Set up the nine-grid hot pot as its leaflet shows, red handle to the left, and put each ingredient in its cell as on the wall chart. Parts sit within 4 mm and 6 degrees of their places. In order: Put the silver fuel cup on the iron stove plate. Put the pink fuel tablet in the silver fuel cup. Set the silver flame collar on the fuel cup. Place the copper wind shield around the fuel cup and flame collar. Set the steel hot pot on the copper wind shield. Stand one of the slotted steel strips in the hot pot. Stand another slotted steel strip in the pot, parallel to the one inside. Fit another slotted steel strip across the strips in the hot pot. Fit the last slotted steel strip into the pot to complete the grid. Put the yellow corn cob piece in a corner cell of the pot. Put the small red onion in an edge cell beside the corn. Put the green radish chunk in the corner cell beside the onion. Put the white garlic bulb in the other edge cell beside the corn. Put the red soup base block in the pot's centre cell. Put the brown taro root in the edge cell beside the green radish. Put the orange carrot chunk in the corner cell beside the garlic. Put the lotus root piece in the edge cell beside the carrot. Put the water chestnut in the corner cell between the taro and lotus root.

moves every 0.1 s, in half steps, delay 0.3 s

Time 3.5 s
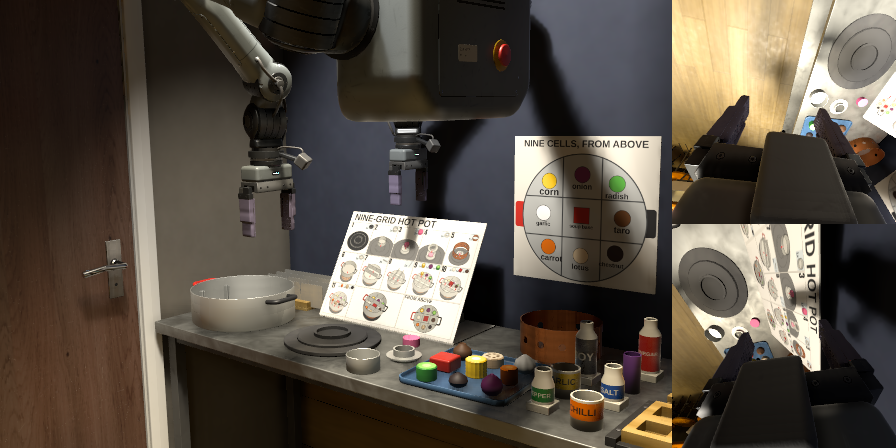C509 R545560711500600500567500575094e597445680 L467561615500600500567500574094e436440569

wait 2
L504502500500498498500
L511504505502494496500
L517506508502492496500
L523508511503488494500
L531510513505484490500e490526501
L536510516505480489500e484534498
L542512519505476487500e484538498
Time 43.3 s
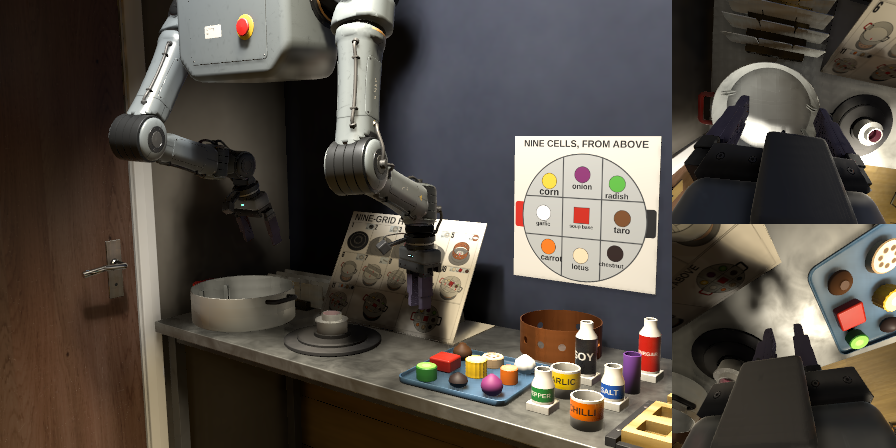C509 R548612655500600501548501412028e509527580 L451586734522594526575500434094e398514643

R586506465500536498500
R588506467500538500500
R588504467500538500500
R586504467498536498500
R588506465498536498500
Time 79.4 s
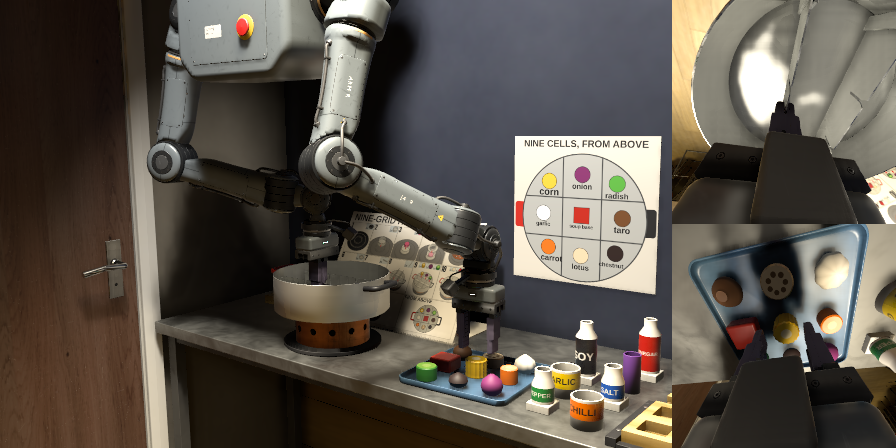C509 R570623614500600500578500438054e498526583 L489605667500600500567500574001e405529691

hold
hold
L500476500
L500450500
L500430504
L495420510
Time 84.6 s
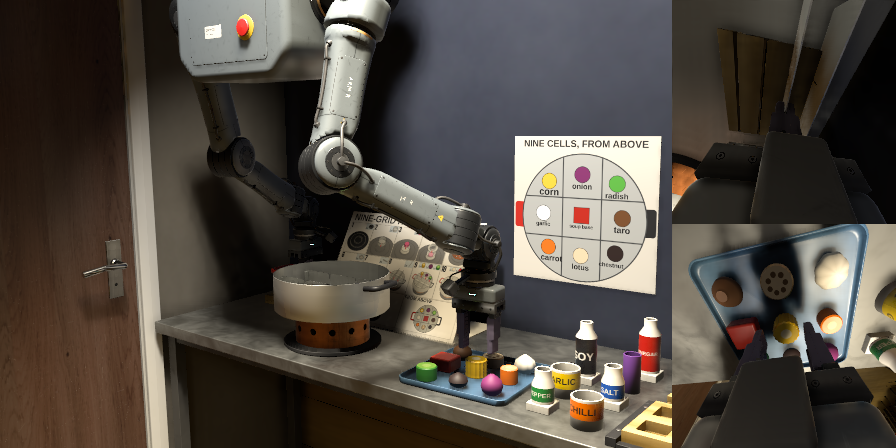C509 R570623614500600500578500438054e498526583 L477625777500600500564500577001e437528708

L469434466500516500500
R498500498 L454438447500528500500
L443444435500536500500
L440448425498538500500
L444448421498538500500
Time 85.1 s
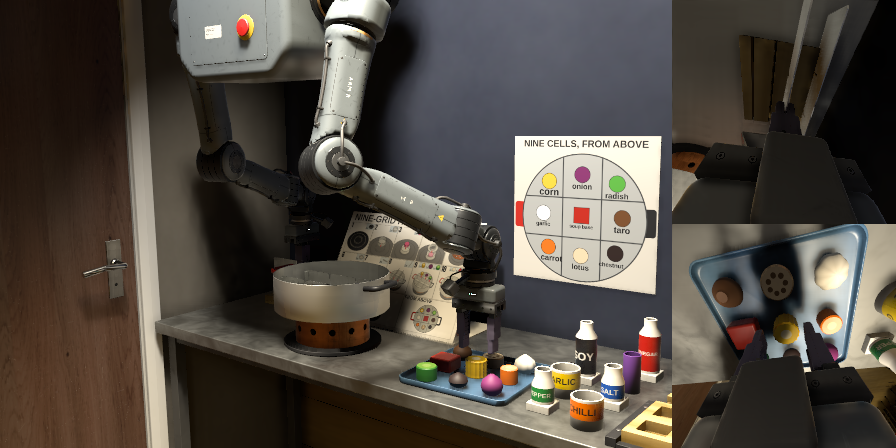C509 R570623614500600500578500438054e498526583 L474613774500600500569500572001e430531699

L451448418500538500500
L457448415500538502500
L463448412500538502500
L472448408498538500500
L484452406498536500500e475466419
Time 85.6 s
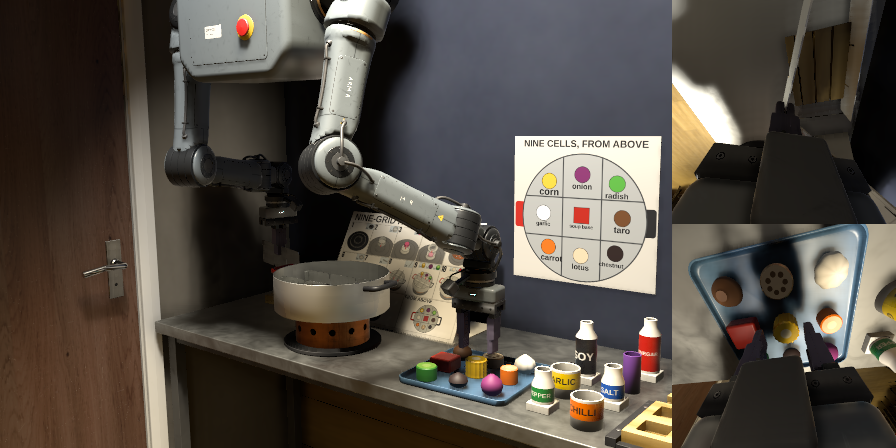C509 R570623614500600500578500438054e498526583 L460599756501600500588499547001e417530674

L496458407500536500500e461464435
L508474408500538500500
L520490410498538500500
L534496411498538500500
L546498414500538500500
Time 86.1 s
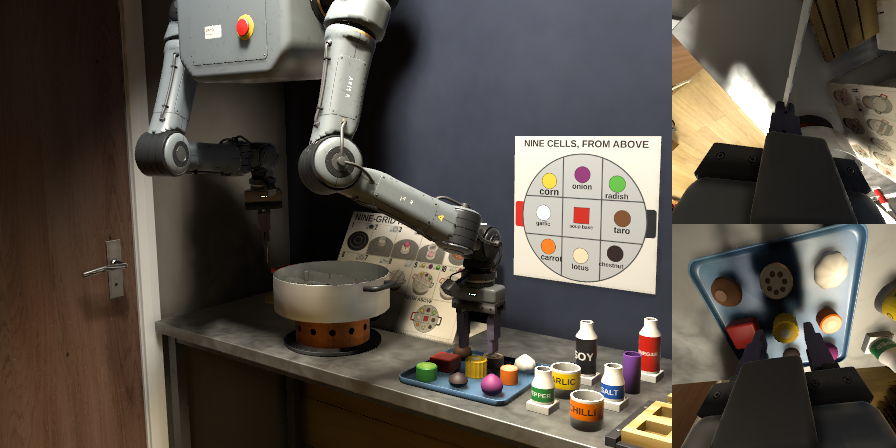C509 R570623614500600500578500438054e498526583 L453583728500600501599500510001e406522652

L553498419500538500500
L559498424498538500500
L566500427498538500500
L570500431498538500500
L573498440498538500500
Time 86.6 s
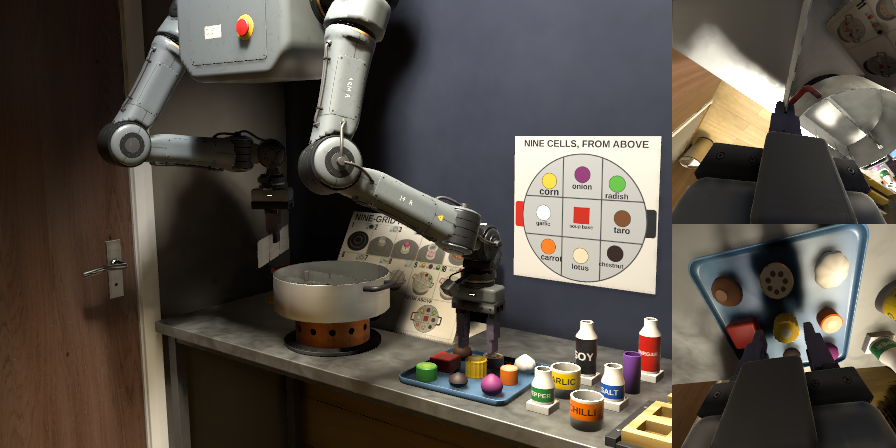C509 R570623614500600500578500438054e498526583 L462581705500600501597500474001e384518664

L575500444498536500500
L565504455500532500500
L550504467500524500500
L526502483
hold
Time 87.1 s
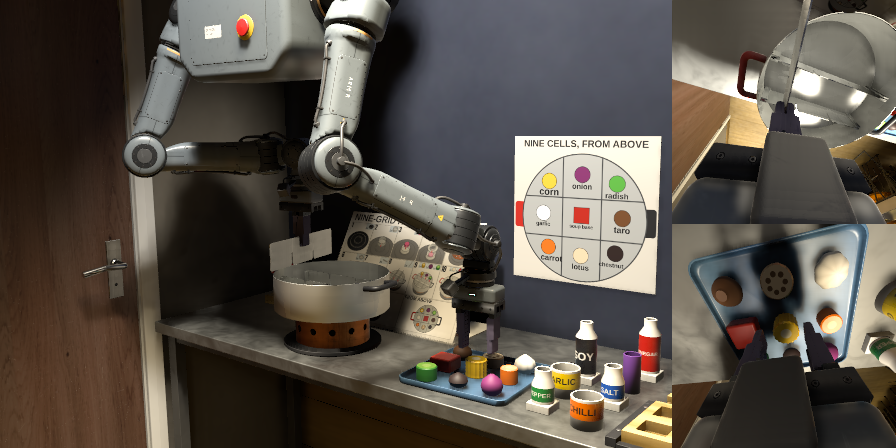C509 R570623614500600500578500438054e498526583 L481581687500600500581500442001e394525677

L498502500500500500500
L500500502
L502502502
L500520500
L500542500
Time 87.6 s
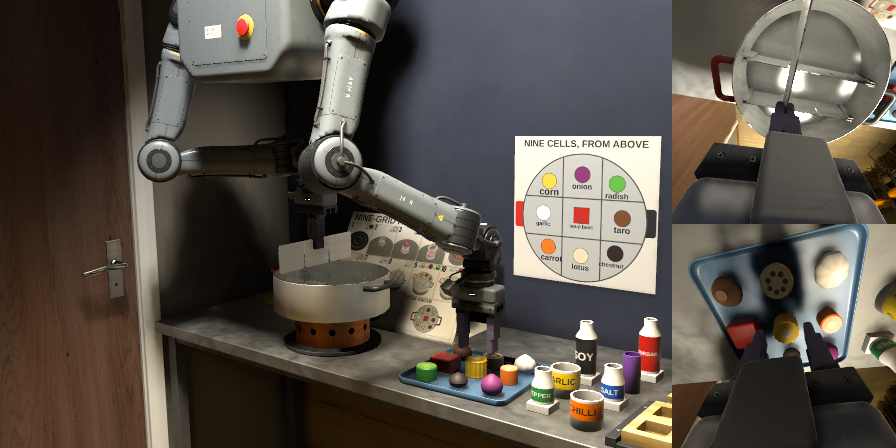C509 R570623614500600500578500438054e498526583 L488582682500600500574500433001e400528680

L502554500
L502558500498500498500
L500560500
L498558500
L500548500
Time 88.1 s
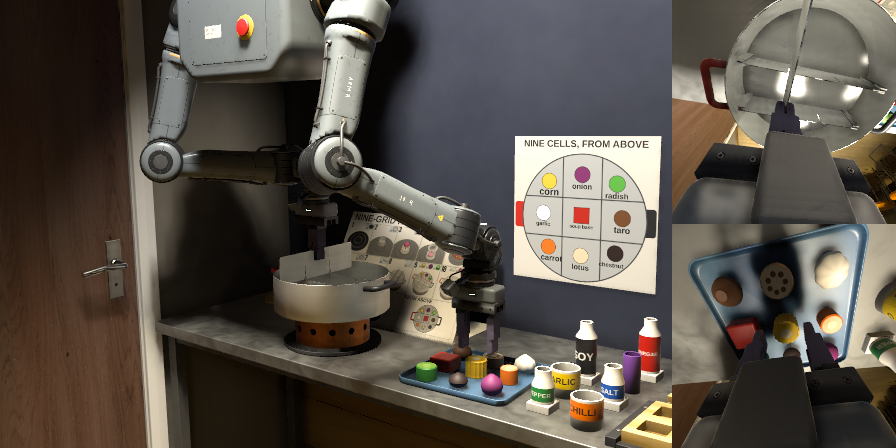C509 R570623614500600500578500438054e498526583 L488590682500600500575501433001e401528686

L500536500
L500518500
Le507500509
hold
hold
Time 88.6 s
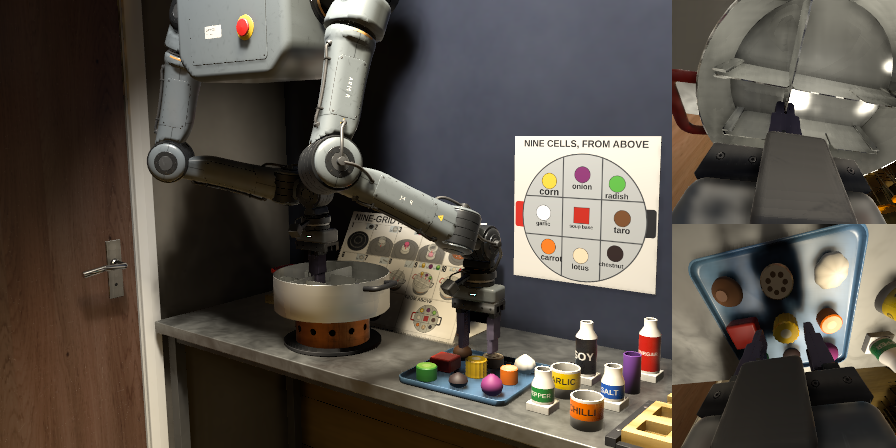C509 R570623614500600500578500438054e498526583 L488604682500600500574500433001e403529696

L500500500500500500516
hold
hold
hold
hold
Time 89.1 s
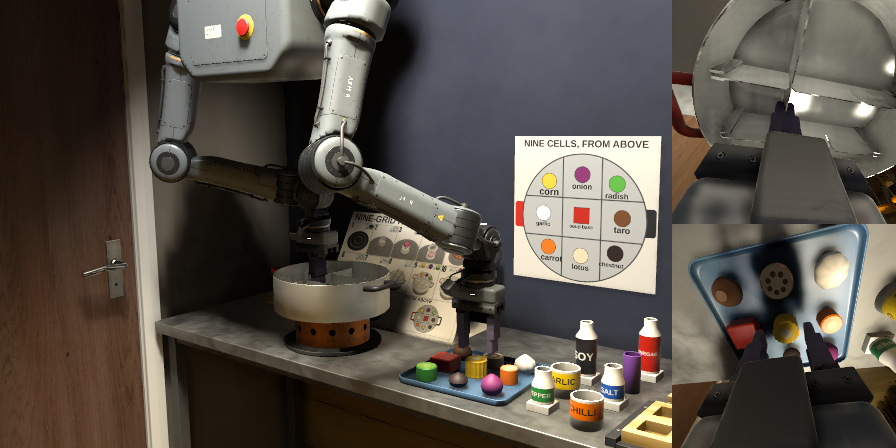C509 R570623614500600500578500438054e498526583 L488605682501600500574499433001e404529697

hold
hold
hold
L500476498
L500450498
L498428502
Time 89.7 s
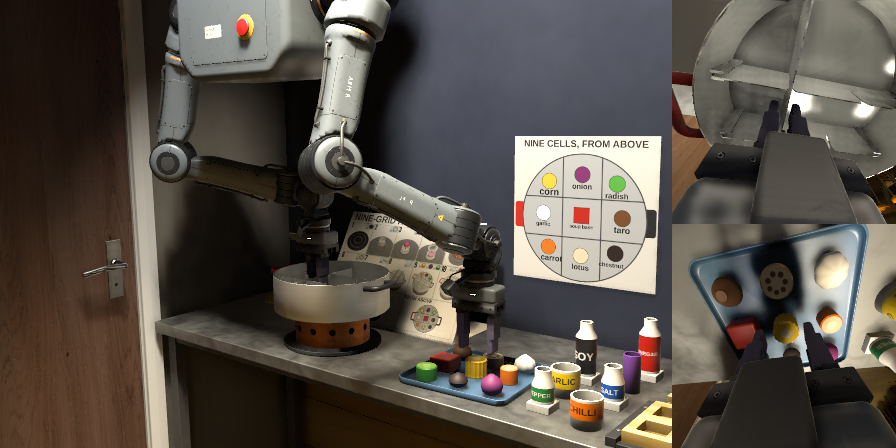C509 R570623614500600500578500438054e498526583 L488605682501600500574499433017e404529697

L497418512500496500500
L491434531500484502500
L482460552502474502500
L478490570502468500500
L477512580500466500500
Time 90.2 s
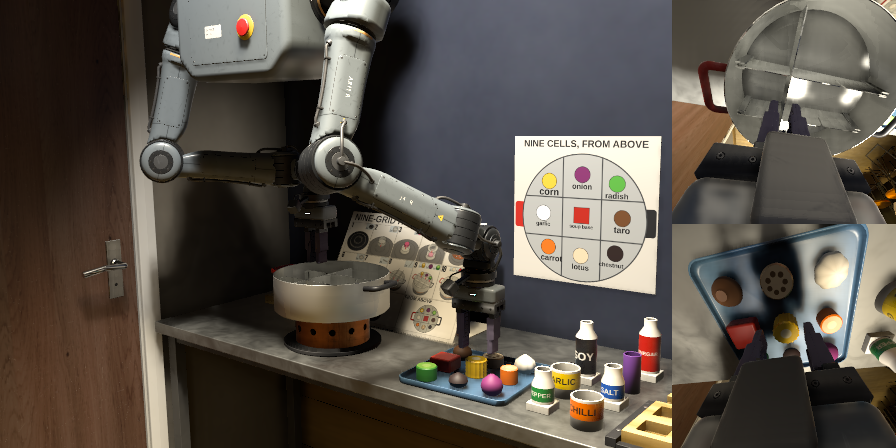C509 R570623614500600500578500438054e498526583 L488590683501600499575499434017e400528685

L481520580500464500500
L483522579502462500500
L483522581502462500500
L485522583500464500500
L489522581500464500500
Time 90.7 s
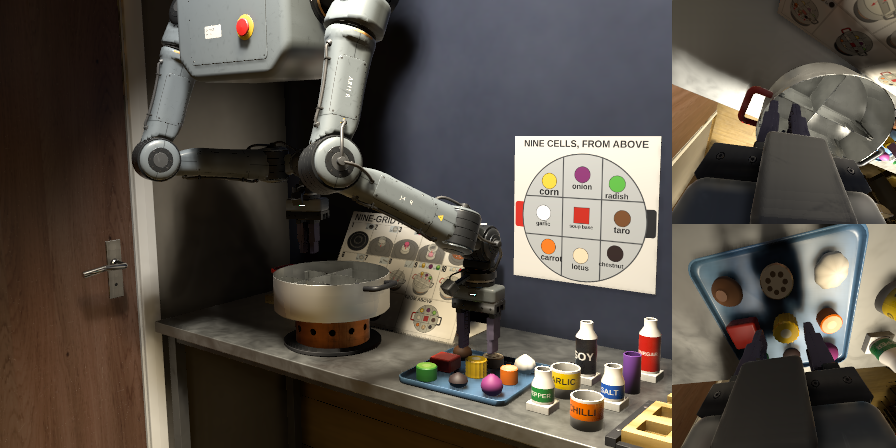C509 R570623614500600500578500438054e498526583 L482588704501600499593499462017e399527675

L491522582502464500500
L491520584502464500500
L493520582500464500500
L497522582500464500500
L499522582502464502500
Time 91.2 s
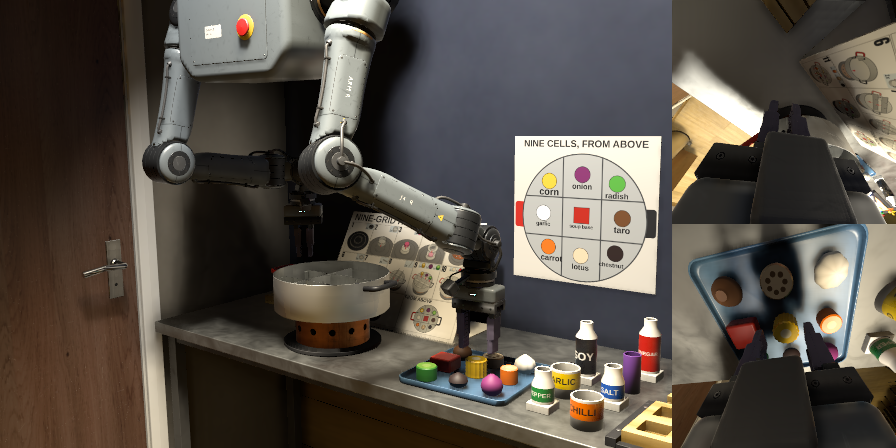C509 R570623614500600500578500438054e498526583 L479595726501600500600499497017e406529674

L499520582502464502500
L501520583502464500500
L505520581502462500500
L507520581500464500500
L509522583500464500500
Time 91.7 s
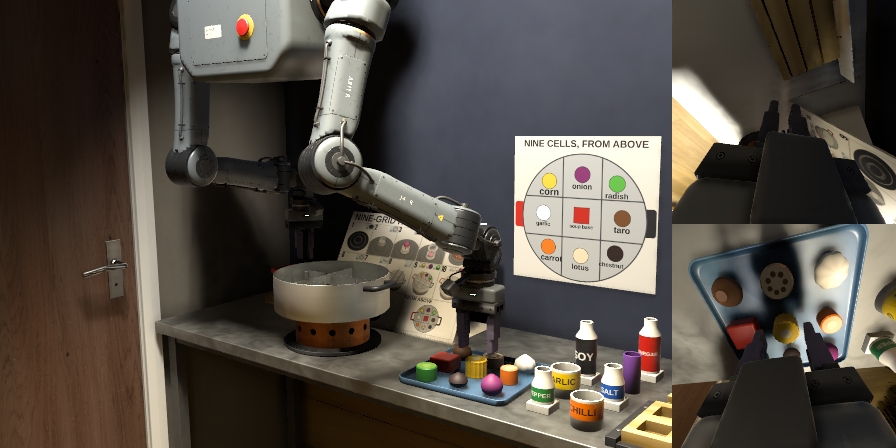C509 R570623614500600500578500438054e498526583 L478600747500600500596500528017e417531683

L511524582502464500500
L511532580502464500500
L514540576500466500500
L513540562500472500500e533482568
L509534547502478500500e524482555
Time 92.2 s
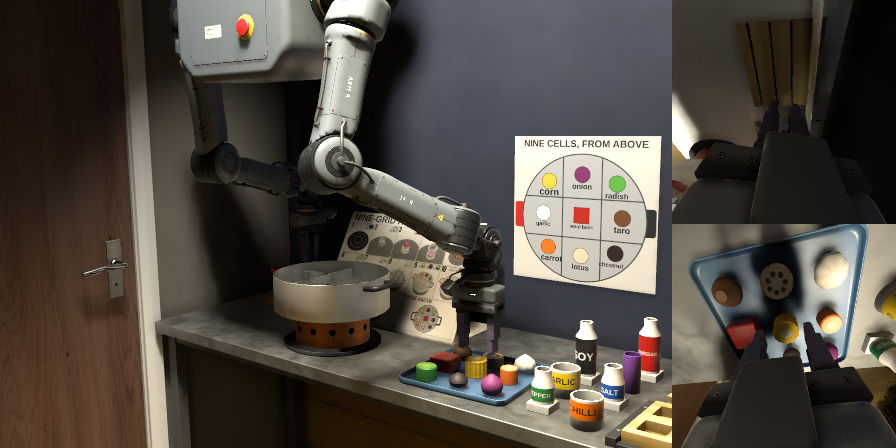C509 R570623614500600500578500438054e498526583 L480607772500600500578500562017e428531699

L503520525502488500500
hold
hold
hold
L500512500
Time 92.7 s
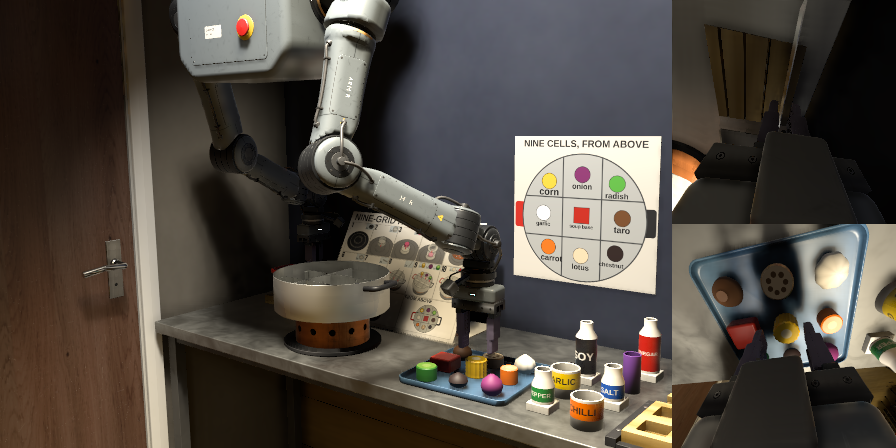C509 R570623614500600500578500438054e498526583 L483616785500600500564500577017e437527714

L500524500
L500532500
L500534500
L500530500
L500522500
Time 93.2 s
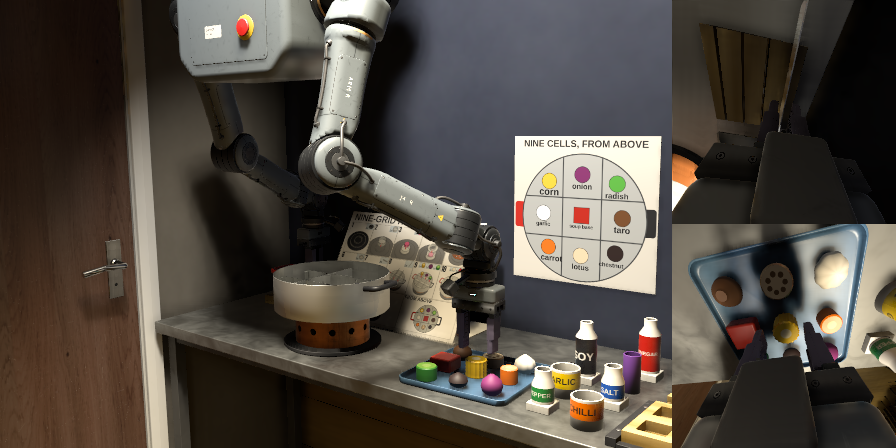C509 R570623614500600500578500438054e498526583 L483618784500600500564500577017e438526715

hold
L500502500
hold
L498500500500500500483
L500500500
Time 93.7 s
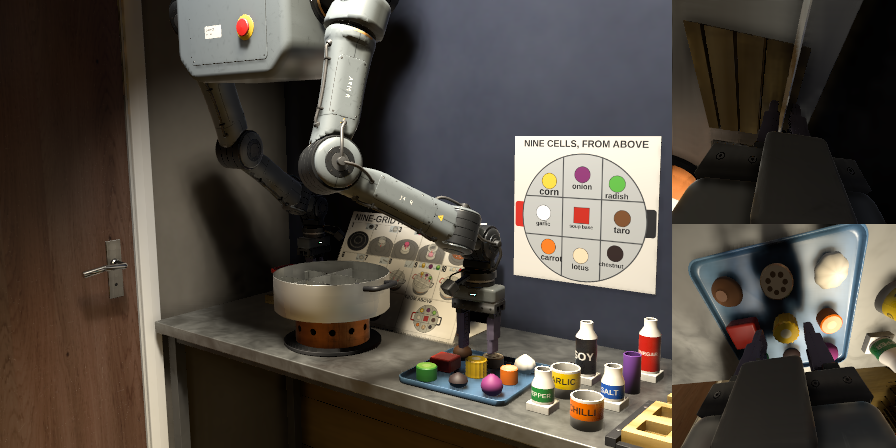C509 R570623614500600500578500438054e498526583 L483625784500600500564500577017e440524719

hold
hold
hold
hold
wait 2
L500474500
